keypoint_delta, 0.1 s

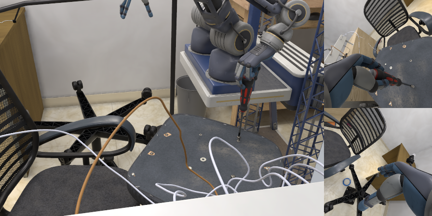R -89 337 1221, 0 100 0, -98 0 -18, 81, tips 13 -10 103, 18 89 104, 3 90 105, -11 90 102. L 240 426 854, -4 100 -3, 89 5 44, 20, tips 12 -20 104, 20 -52 104, 4 -55 105, -8 -37 47. Camera 1289, 0 51 86, 100 -1 0

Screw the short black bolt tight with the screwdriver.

R500500500500500500500500500 L499502500486499494515500504t499479493i500504499m501516493r500500500
